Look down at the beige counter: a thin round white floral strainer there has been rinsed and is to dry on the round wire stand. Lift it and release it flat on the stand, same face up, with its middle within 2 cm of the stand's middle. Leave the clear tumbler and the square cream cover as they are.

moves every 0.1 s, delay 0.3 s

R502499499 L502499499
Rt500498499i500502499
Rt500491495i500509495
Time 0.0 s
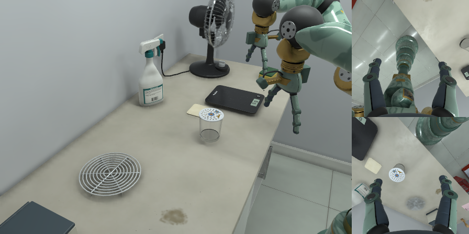C533 R558586450500600500530500405083t500450596i500549597e612551482 L551578371501600500471500596083t500550596i500451597e590546322

Rt500483489i500517489
Rt500481485i500521485
Rt500485488i500516487
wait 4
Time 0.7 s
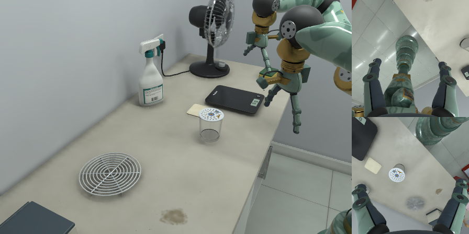C533 R558586450500600500530500405083t500429581i500571582e612551482 L551578371501600500471500596083t500550596i500451597e590546322

R501499500500501501500i500503497
R501499501500503501500
R500500502499508502500
R499500504499514504500e503505503
R498500507498520506500e504509505
R497501509497525507500e506510505
R496501510495529507500e507510505
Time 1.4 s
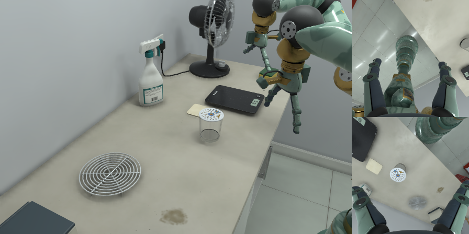C533 R558586451498600499521500402083t500427580i500573580e613552483 L551578371501600500470500596083t500550596i500451597e591546322

R495501510494533508500e508512506
R494502511492537509500e508515507
R494503512489541509500e508517507
R492503512486543510500e508520507
R491503511484544510500e506520506
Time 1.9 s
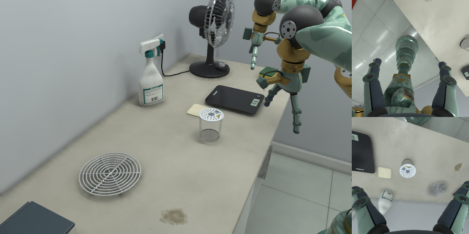C533 R555587456483598496469491405083t500427580i500573580e618558486 L551578371501600500471500596083t500550596i500451597e591546322

R490503510482544509500e505522506
R489503508479544508500e503522505
R488503506477544508500e501521504
R488502505475542508500e501523504
R488501503473540508500e499523503
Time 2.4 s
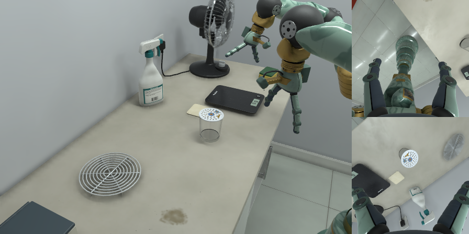C533 R549589463460591491416460463083t500427579i500573580e622569489 L551578371501600500470500596083t500550596i500451597e591546322

R487501501473537507500e496521502
R487500499473534506500e493519501
R487499497472531505500e493517501
R488498497473527505500e493515501
R489496496475524505500e493514500 Le498501502
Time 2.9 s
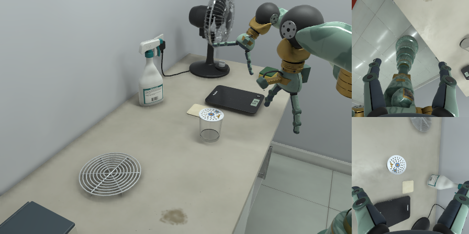C533 R540590465440579487427452549083t500427579i500573580e621581490 L551578371501600500470500596083t500550596i500451597e591546322

R491496495477520504500e493513499
R492496495480517503500e493509499
R493496496483514502500e495508500
R495496496486510502500e494505499
R497497496490507502500e495505499
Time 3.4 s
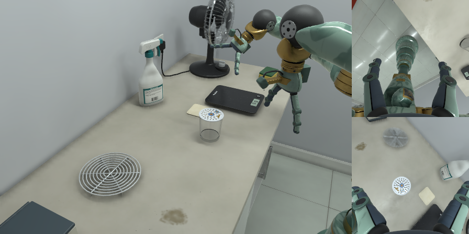C533 R533589463427566483463482591083t500427579i500573580e618588490 L551578371501600500471500596083t500550596i500451597e590546322

R499498497494504501500
hold
hold
hold
hold
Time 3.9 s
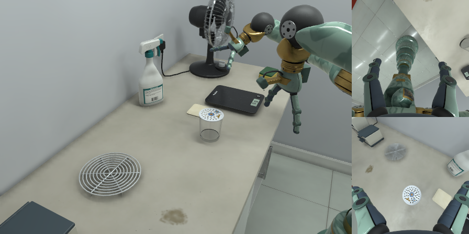C533 R531588461423560482477500597083t500427579i500573580e617590490 L551578371501600500470500596083t500550596i500451597e590546322

R502498499
R503498499
R503498499
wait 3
R501501499 L501502499
R501506499e503497501 L501506499e496512500
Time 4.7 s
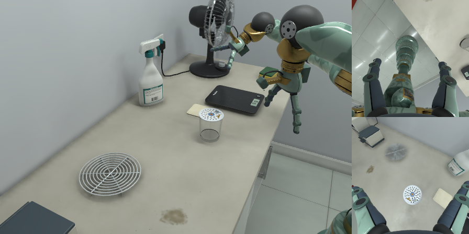C533 R531588461423560481477500597083t500427579i500573580e617590490 L551578371501600500470500596083t500550596i500451597e590546322

R502512499e506498501 L501512499e494521500
R502518499e506503501 L502519499e494527499
R501522499e506506500 L502523499e493530498
R501525499e506507499 L502526500e493530498
R501523499e504509499 L501523500e494527499
R502518499e502511499 L501519499e496524500
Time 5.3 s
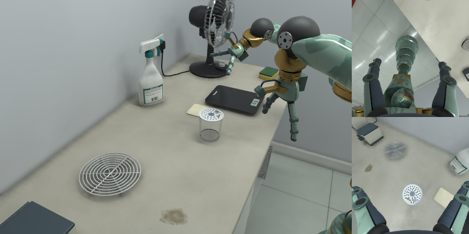C533 R531595461423561482477500597083t500427580i500573580e620591490 L551585370501600500470500596083t500550596i500451597e588557321

R502519499e501512499 L502520499e496525500
R501521500e501514499 L502521499e495526500
R501520500e501514499 L502520499e495525500
R501519499e501513498 L501519499e495524500
R502519499e501512498 L501519499e495524500
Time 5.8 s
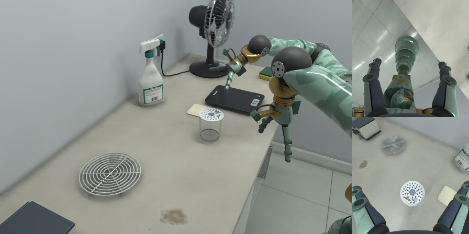C533 R531607461423561482477500597083t500428580i500573580e622597489 L551598371501600500471500596083t500550596i500451597e585571320

R502518499e501512498 L502519500e496523500
R502519499e501512498 L502520500e495524500
R501518499e500511498 L502518499e495523500
R501517500e501510497 L502517499e496522500
R502517500e501510497 L502517499e496523500
